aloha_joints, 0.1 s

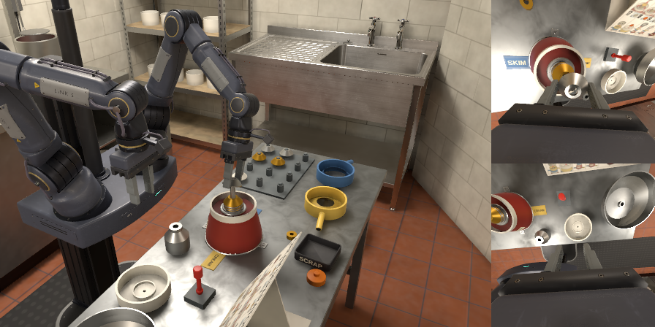R joints 3 6 14 100 -21 78 16, 402 -230 316, 0 0 -100, 1 -100 0, 40. L joints -30 31 -21 99 13 52 4, 471 61 201, 0 -34 -94, 1 -94 34, 57. Torso joints 494. Base. Camera 977 -809 839, -41 77 -50, 88 47 -1
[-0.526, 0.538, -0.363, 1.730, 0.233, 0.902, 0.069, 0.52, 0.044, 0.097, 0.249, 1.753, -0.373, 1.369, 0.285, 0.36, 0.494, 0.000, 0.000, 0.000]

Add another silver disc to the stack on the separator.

[-0.502, 0.566, -0.352, 1.751, 0.246, 0.854, 0.043, 0.48, 0.044, 0.098, 0.249, 1.753, -0.373, 1.369, 0.285, 0.36, 0.494, 0.000, 0.000, 0.000]
